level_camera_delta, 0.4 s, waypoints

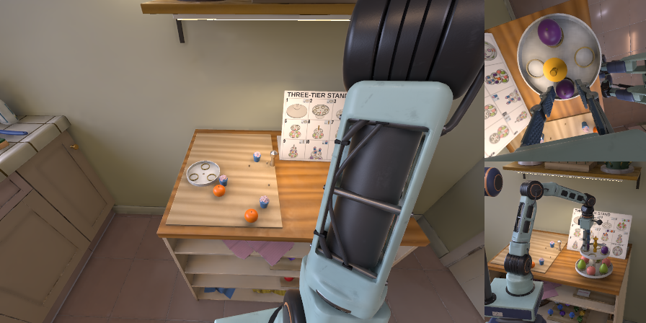R 367 429 448, 0 100 1, -4 1 -100, 51. Base. Camera 620, 0 67 74, 100 0 0

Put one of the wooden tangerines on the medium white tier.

R500475500499500501500 B501500500
